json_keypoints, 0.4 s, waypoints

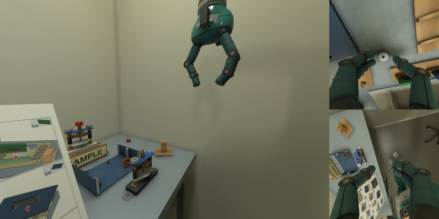R 423 -206 322, 0 1 -100, -83 -55 0, 39, tips 0 -29 146, 12 28 146, -12 28 147. L 401 478 28, -1 0 -100, 38 -93 -1, 38, tips 0 28 145, 12 -27 147, -12 -27 147. Base. Camera 196 -27 277, 95 -29 -11, -29 -96 0
{"right": {"points": [423.3, -207.3, 441.5, 448.0, -189.6, 321.7, 398.5, -222.6, 321.4], "thumb": [0.0, -28.7, 145.8], "index": [11.5, 27.9, 146.4], "middle": [-11.5, 27.8, 147.0]}, "left": {"points": [402.4, 477.9, 147.6, 412.1, 451.5, 27.4, 390.0, 505.4, 27.9], "thumb": [0.0, 28.4, 145.1], "index": [11.5, -26.9, 146.6], "middle": [-11.5, -27.1, 146.7]}, "base": [0.0, 0.0, 0.000]}

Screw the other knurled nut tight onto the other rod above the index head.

{"right": {"points": [423.4, -207.2, 441.3, 448.0, -189.6, 321.4, 398.6, -222.5, 321.1], "index": [11.5, 27.9, 146.3], "middle": [-11.5, 27.0, 146.9]}, "left": {"points": [402.5, 478.5, 137.6, 412.3, 452.1, 17.4, 390.3, 506.0, 17.9], "thumb": [0.0, 28.0, 145.1], "index": [11.5, -26.6, 146.6], "middle": [-11.5, -26.8, 146.7]}}
